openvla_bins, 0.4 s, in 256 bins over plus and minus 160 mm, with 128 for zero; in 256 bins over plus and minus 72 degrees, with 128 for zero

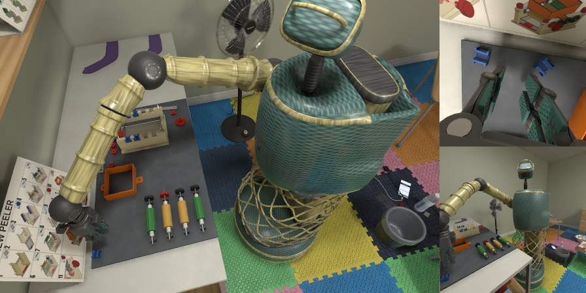R -450 319 953, 5 59 81, -11 -80 59, 35. Base. Camera 1012, -4 -59 -81

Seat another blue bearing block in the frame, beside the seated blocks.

122 167 108 128 129 129 79 128 128 128
